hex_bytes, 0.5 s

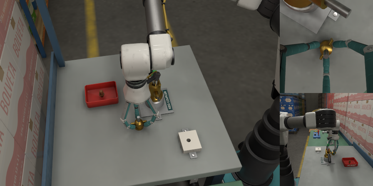R -30 785 542, 0 100 0, 20 0 -98, 34, tips 0 -23 199, 20 12 199, -20 12 199. Camera 814, -3 76 65, 100 3 0

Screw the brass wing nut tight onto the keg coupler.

7FC80380C800800800E7080085D7E77957BC7DA8717C37D9
